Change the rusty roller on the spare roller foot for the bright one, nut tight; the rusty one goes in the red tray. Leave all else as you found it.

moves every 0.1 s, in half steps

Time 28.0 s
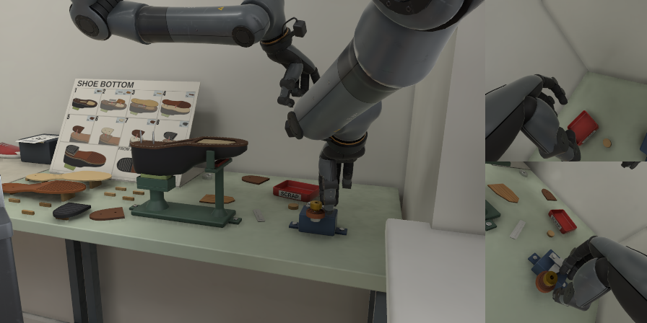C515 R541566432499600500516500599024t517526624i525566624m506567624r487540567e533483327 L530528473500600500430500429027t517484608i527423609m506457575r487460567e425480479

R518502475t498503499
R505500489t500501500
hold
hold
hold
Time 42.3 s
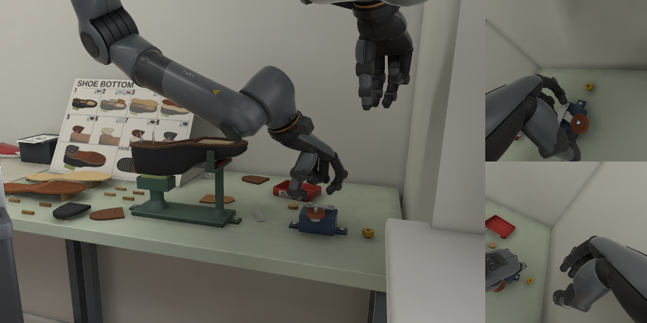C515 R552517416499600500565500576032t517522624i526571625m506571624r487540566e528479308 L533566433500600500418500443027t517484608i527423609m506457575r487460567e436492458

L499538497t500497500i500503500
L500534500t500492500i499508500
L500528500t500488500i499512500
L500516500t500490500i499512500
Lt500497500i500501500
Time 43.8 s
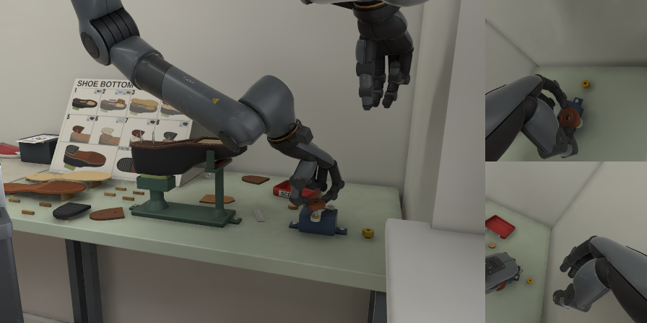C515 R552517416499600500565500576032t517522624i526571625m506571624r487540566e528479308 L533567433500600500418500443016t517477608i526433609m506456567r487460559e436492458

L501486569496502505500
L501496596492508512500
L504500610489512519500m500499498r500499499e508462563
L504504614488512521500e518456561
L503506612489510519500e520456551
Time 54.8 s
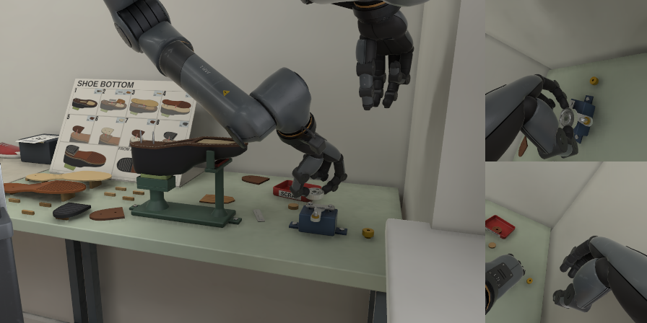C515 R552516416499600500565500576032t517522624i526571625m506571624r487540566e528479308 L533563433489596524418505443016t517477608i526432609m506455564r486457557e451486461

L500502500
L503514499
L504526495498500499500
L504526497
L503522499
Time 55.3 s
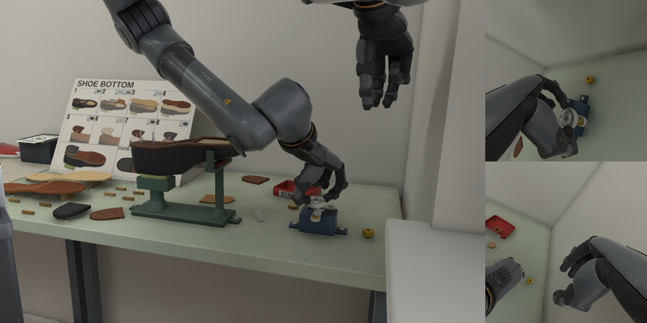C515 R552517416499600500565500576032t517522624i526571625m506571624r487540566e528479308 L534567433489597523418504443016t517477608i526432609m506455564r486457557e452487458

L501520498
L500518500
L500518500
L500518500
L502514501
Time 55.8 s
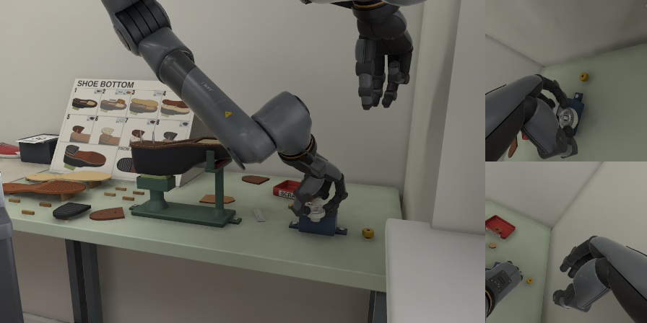C515 R552516416500600500565500576032t517522624i526571625m506571624r487540566e528479308 L534572432489597523418504443016t516477608i526432609m506455564r486457557e452488456

Lt503494498i499509496
hold
hold
Lt503496499i499507498
L501502503t501499499i500502499
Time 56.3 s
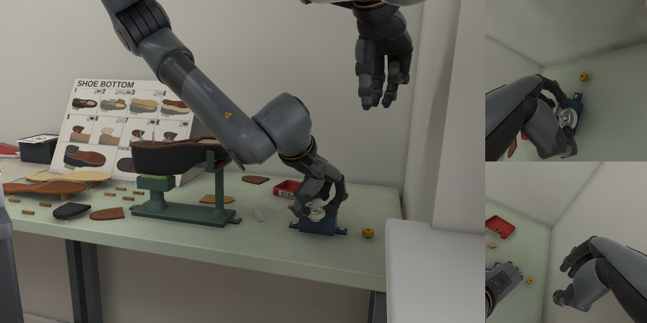C515 R552516416500600500565500576032t517522624i526571625m506571624r487540566e528479308 L534572432489597523418504443016t516477608i526433609m506455564r486457557e452488455

Lt500501500i500499500
L499500502i500498500e506496505
L499490502t500502500i500498500
L499480502t500503500i500497500
L500464500t500506500i500494500m500500502r500501502
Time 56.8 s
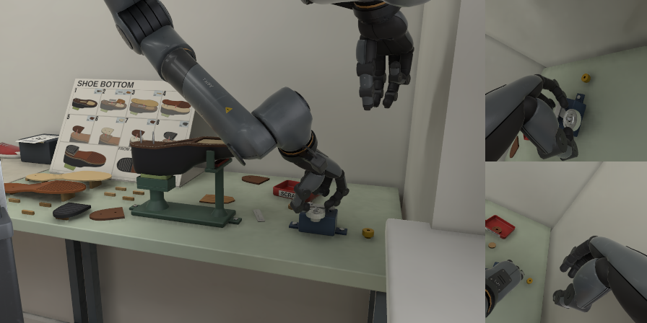C515 R552517416499600500565500576032t517522624i526571625m506571624r487540566e528479308 L534570432489597523418504443021t516480608i526429609m506455564r486457557e453487457

L500454504t501504500m500501505r500501505
L505454527496502498500m500501507r500501505
L509456551491502496500m500501507r500501506
L512454570486502496500m500500505r500501505
R501504503 L512450578483502494500t501500500m500500504r500501504e470464570
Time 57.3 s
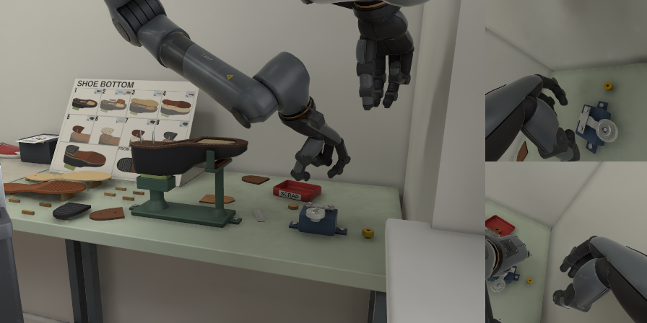C515 R552517416499600500565500576032t517522624i526571625m506571624r487540566e528479308 L536557444492598516417502444026t517483608i527425609m506457573r487459565e448483469

R503522508 L513448581484502492500e468458569
R504544515 L513448581484502492500r500500501
R509570522 L511450576486502493500
R515590529e492522532 L510454569487502494500
R515602534e491524538 L508466553489500495500
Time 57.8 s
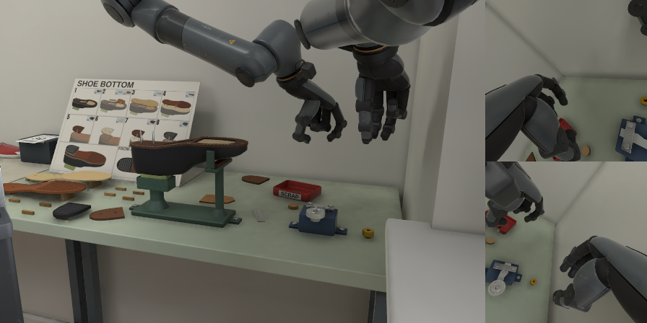C515 R555534422499600500566501576032t517522624i526571625m506571624r487540566e527483313 L539543464499600502416500445026t517483608i527425609m506457575r487460566e439473484

R515606534e489526543 L508478535493500497500
R515606534e484526548 L504490515
R516604532e484524552
R514602531
R511596527 L498500499
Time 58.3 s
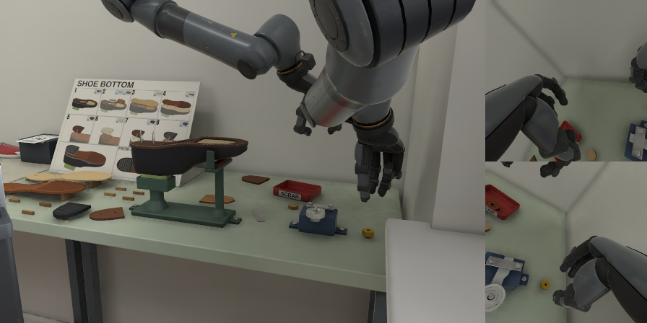C515 R558559430499600500566501575032t517522624i526571625m506571624r487540566e523489326 L540542466500600500416500445026t517483608i527425609m506457575r487460566e437470486

R509574519
R504550511
R503524504
R500506500
hold
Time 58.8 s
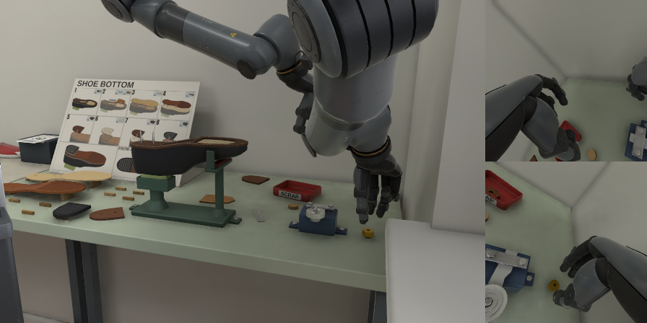C515 R560571433499600500566500575032t517522624i526571625m506571624r487540566e521492334 L540542467500600500416500445026t517483608i527425609m506457575r487460566e437470486

R500500500
R502502501t500501500i500499500
R502516501m500499500
R500528500499500497500
R498532499
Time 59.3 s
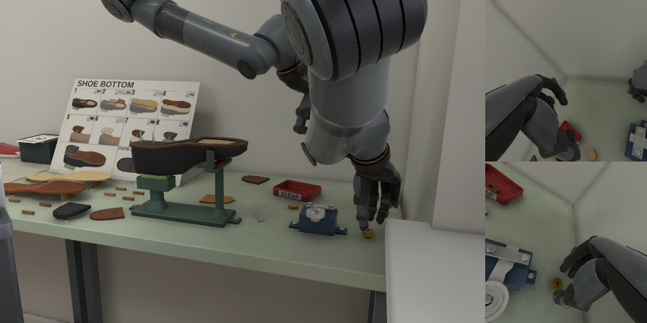C515 R560575433500600500566500575031t517523624i526570625m506570624r487540566e519492335 L540542467500600500416500445026t517483608i527425609m506457575r487460566e437470486

R500530500
R500528500
R500524500
R500514500
hold
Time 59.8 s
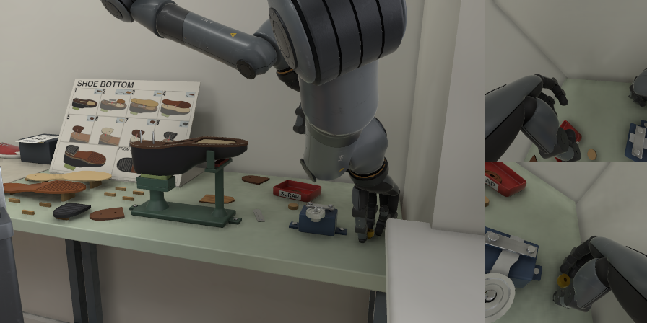C515 R560581434500600500566500575031t516522624i526570625m506570624r487540566e517493339 L540541466500600500416500445026t517483608i527425609m506457575r487460566e437470486

Rt500507500i499494500m500495500
Rt500513500i499489500m500489500
Rt501505499i500498500m500499500
Rt502514496i500494498m500495498r500500498
Rt503521494i499490497m500491497r500500497
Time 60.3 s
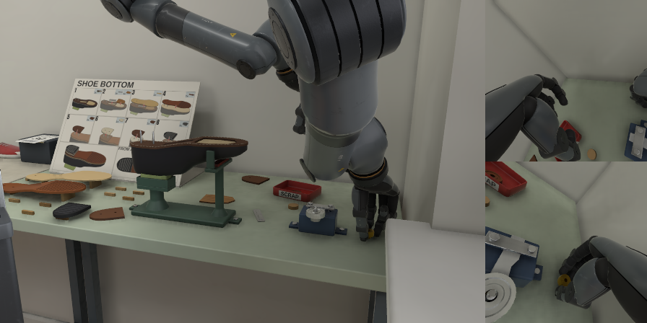C515 R560581434500600500566500575015t517532623i525563624m506563624r487540565e517493339 L540541466500600500416500445026t517483608i527425609m506457575r487460566e437470486

Rt502522494i499488497m500489497
R501492498500498500500t502518494r500500497
R499476497500496500500t502519494r500500497
R500454500500494500500i499489496e527486471
R500436500500492500500t502518494r500500497
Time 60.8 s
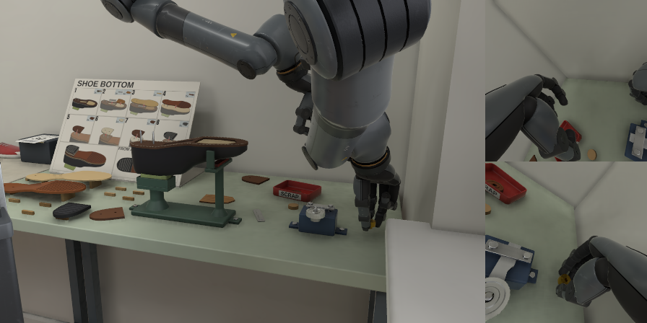C515 R560574434501600500563499578013t516533623i525562625m506562624r487540561e520492336 L540542467500600500416500445026t517483608i527425609m506457575r487460566e437470486

R496428498500488500500
R487430499499486502500
R478444499499482502500r500501498
R470464499500474500500 L500500500
R459482498500468500500
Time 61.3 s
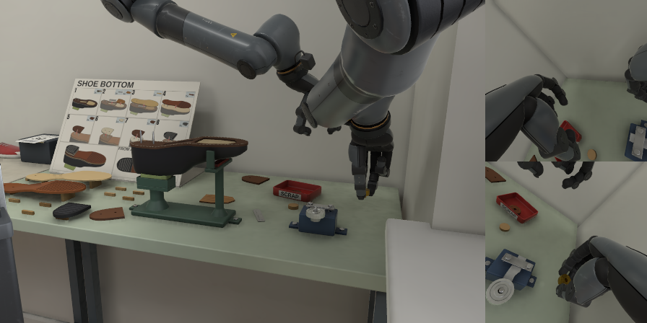C515 R554559433501600500548499588013t516533623i525562625m506562624r487541558e528487327 L540542467500600500416500445026t517483608i527425609m506457575r487460566e437470486

R451492497499464502500r500501499
R446498497499462502500
R446500497500464500500
R446500497500464500500
R446500497499466502500
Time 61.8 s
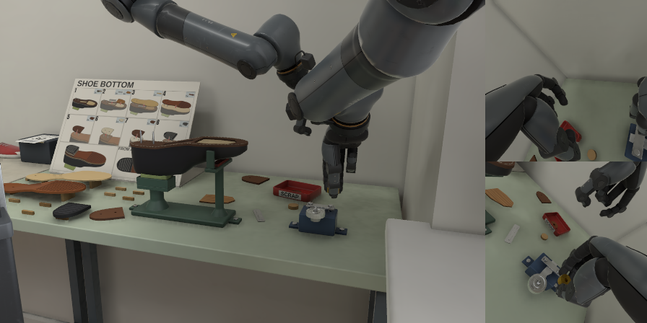C515 R540559432501600500515500599013t516533623i525562625m506562624r487542557e533482324 L540542467500600500416500445026t517483608i527425609m506457575r487460566e437470486

R456500495499472502500
R469500496500478500500
R483500499500488500500
R494500499
hold
hold
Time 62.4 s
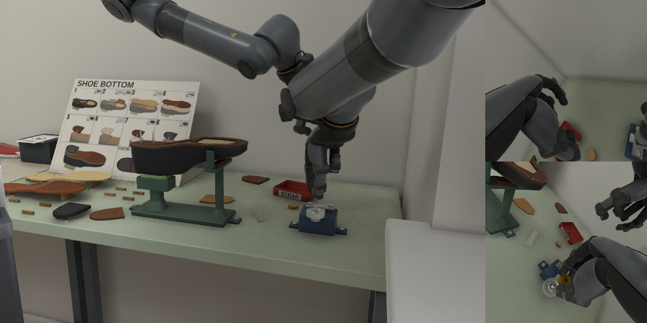C515 R534559431501600500502500600013t516533623i525562625m506562624r487542557e536479324 L540542467500600500416500445026t517483608i527425609m506457575r487460566e437470486

hold
R497514501499498502500
R497526501
R497522501
R500514500
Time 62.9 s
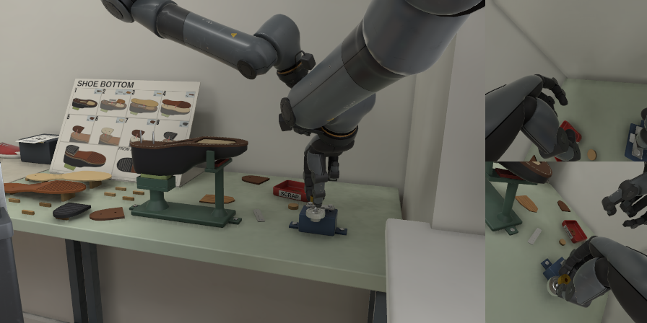C515 R533563432500600500501500600013t516533623i525562625m506562624r487542557e536480325 L540542467500600500416500445026t517483608i527425609m506457575r487460566e437470486

R498510499t503518494m500491496r500501499
R498510499
R500510500e500500504
R500508500502502501500e499502502
R499504502502516501500e477518493
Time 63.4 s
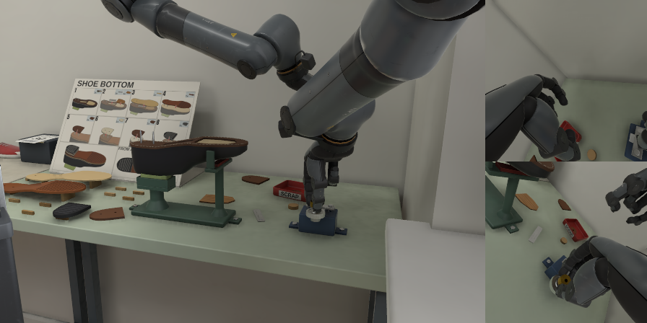C515 R533565432500600500503500600012t516532624i525561624m506561624r486543556e535481326 L540542466500600500416500445026t517483608i527425609m506457575r487460566e437470486

R497504501500528500500
R497502501498520499500
R497502501498508499500
R497504501500502500500 L499500502
Ri499492498
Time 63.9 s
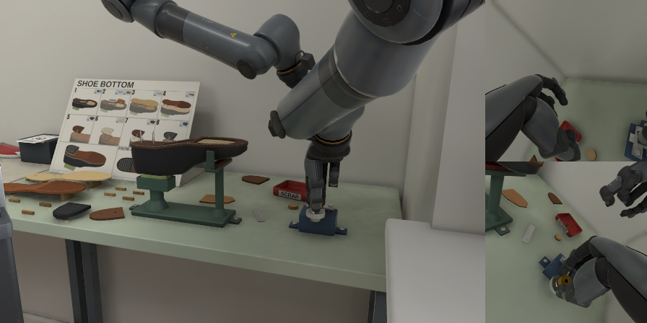C515 R533565432500600500515500599012t516532624i525561624m506561624r486543556e529485324 L540541466500600500416500445026t517483608i527425609m506457575r487460566e437470486

hold
R500500500
Rt504520493
hold
hold
R500500500
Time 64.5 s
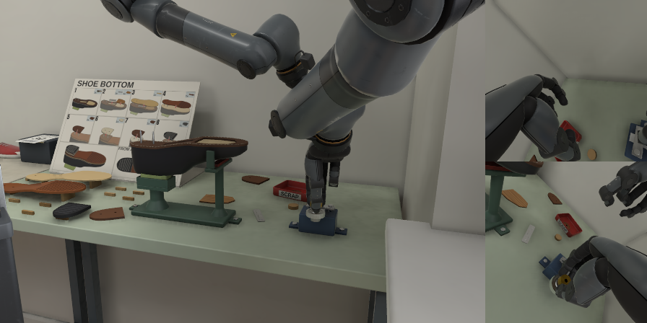C515 R533565432500600500515500599012t516532623i525561625m506561624r486543556e529485324 L540541467500600500416500445026t517483608i527425609m506457575r487460566e437470486

hold
hold
hold
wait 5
R499502502500504500500t501511497i500495498m500496498
R497504501500508500500t500501500i500499500m500499500
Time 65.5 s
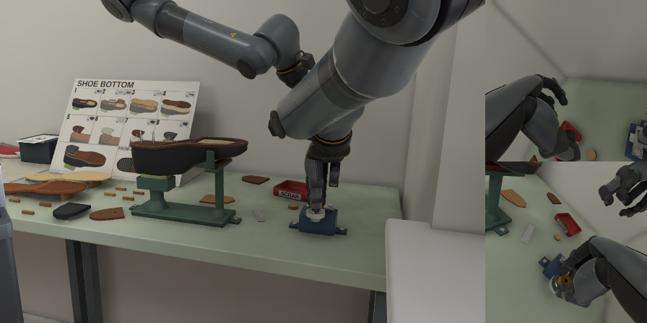C515 R534565432500600500517500599013t516531624i525561624m506561624r486543556e529485324 L540541467500600500416500445026t517483608i527425609m506457575r487460566e437470486

R497504501500510500500t500499500i500501500m500501500
R497504501500510500500t501499500i500502500m500502500
R498504499500510500500t501499500i500503500m500502500
R502500496500508500500t501498500i500503500m500503500
R510498483t500497499i500503500m500503500 L500500500
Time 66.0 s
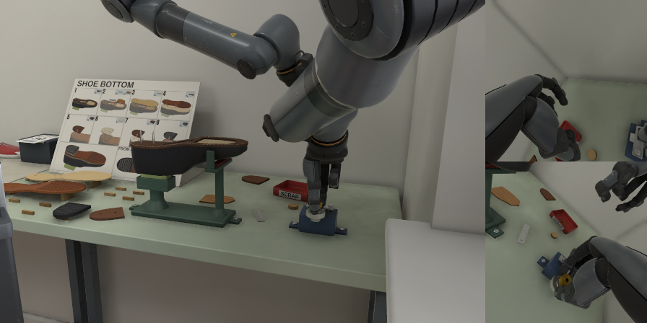C515 R534566431499600501525500597020t517528624i525565625m506565624r486543556e524488323 L540542467500600500416500445026t517483608i527425609m506457575r487460566e437470486

R522500473498500499500t500498500
R535502486498496499500t500499500
R543502507m500499500
R522502528500496500500i499494499
R489498541i500498500r500498504
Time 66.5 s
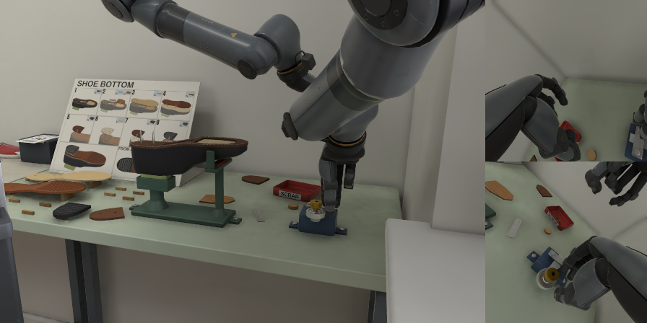C515 R540566431499600500522500597023t517527624i525566625m506565624r486543556e529485325 L540542466500600500416500445026t517483608i527425609m506457575r487460566e437470486

R454498536500496500500i500499500m500501500r500497506
R433500520500496500500i500501500r500498507
R425498500502496501500t505503500r500499505
R435496483502496501500t510510499r500500503
R481500465t504506499r500500502
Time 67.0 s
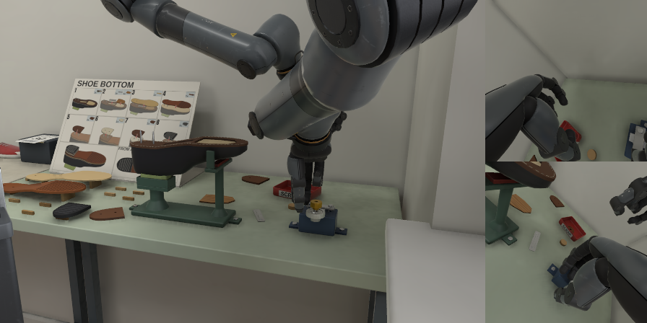C515 R526566433500600500519500598023t517527623i525567625m506566624r487540564e523489325 L539541467500600500416500445026t517483608i527425609m506457575r487460566e437470486

R519502460500496500500t501501500r500500502 L499500502
R554502466t499500500e537470478 L503500499
R572502479500496500500m500499500
R580504495m500492498
R562504514498500499500m500492498 L504502497
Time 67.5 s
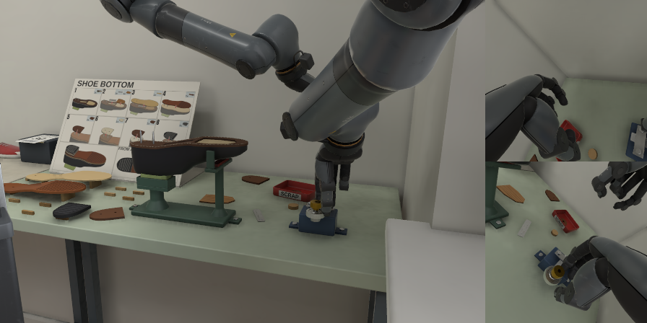C515 R538566429500600501515499599026t517527623i526572625m506568625r487540566e531483322 L539541467500600500416500445026t517483608i527425609m506457575r487460566e437470486

R519502531500498500500i499494499m500498500
R479500541500496500500i500498500
R446498534498496499500r500500501 L496498503
R431498516498496499500m500501500
R425498496i500501500
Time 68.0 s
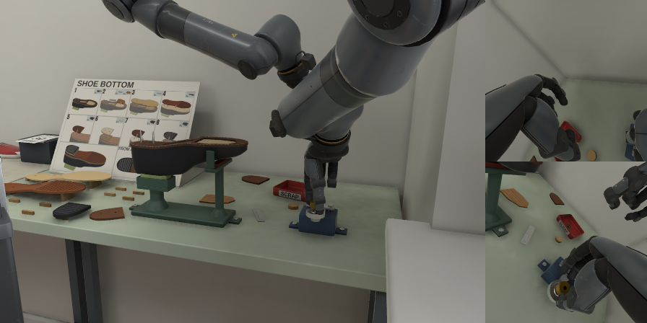C515 R531566435500600499512501599030t512519624i525566625m506566624r487540567e530485328 L540542467500600500416500446026t517483608i527425609m506457575r487460566e438470486

R438496482504496502500t509509500
R484500464500496500500 L495498502
R521502459500496500500t501501500 L497500501
R555502468t499500500
R574502484500498500500 L505502498
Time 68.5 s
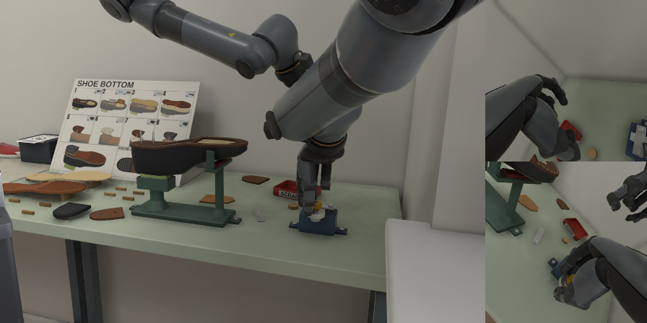C515 R532565429500600501508499600027t517527624i525568625m506575626r487540567e530484321 L539541467500600500416500445026t517483608i527425609m506457575r487460566e437470486

R581504502498498499500m500491498
R560504517498498499500i500494499m500492498 L504500497
R518502533498498499500m500498500
R477500540500496500500m500501500
R444498531500496500500e486516520
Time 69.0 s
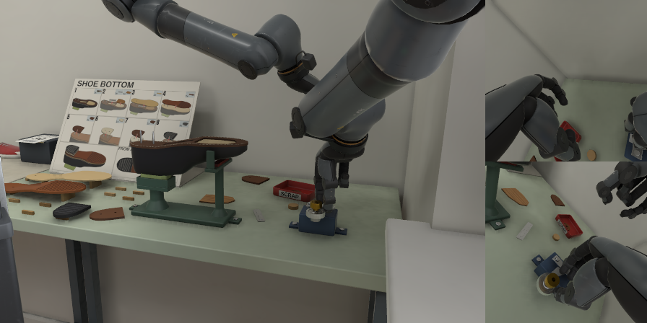C515 R538566435500600500505500600023t516526624i525566624m506566624r487540567e536481329 L540542466500600500416500445026t517483608i527425609m506457575r487460566e437470486

R429498511500496500500i500501500
R427498490
R440496476502496501500t509510499 L498498499
R487500463
R523502460500496500500t501501500
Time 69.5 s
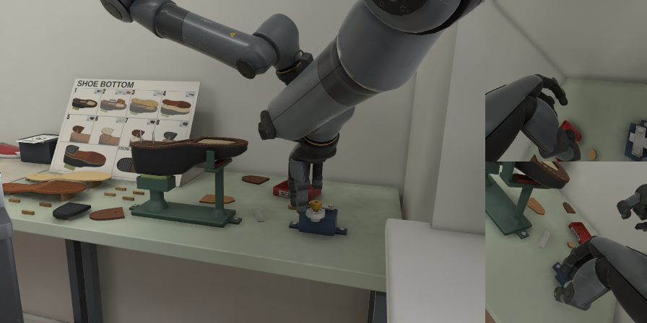C515 R527566430500600500502500600022t518528623i525567624m506567624r487540567e531483324 L539541467500600500416500445026t517483608i527425609m506457575r487460566e437470486

R557502474
R576502489
R579504506t499500500m500491498
R558504523i499494499m500492498
R515502534i499493499m500498500 L504500497
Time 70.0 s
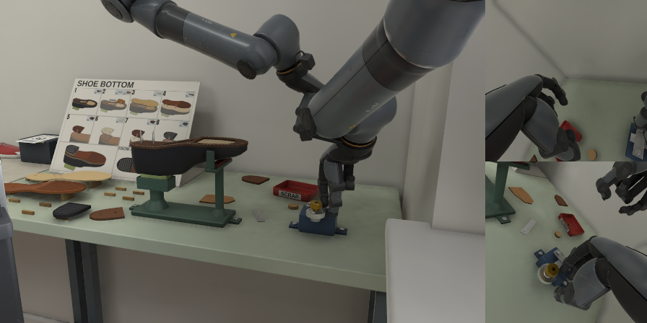C515 R541566431500600500501500600023t517527623i525568625m506566624r487540567e539477327 L540542467500600500416500445026t517483608i527425609m506457575r487460566e437470486

R476498537i500498500
R443498526m500501500
R427498510i500501500m500501500
R426500488
R441496475t510510500 L496498500
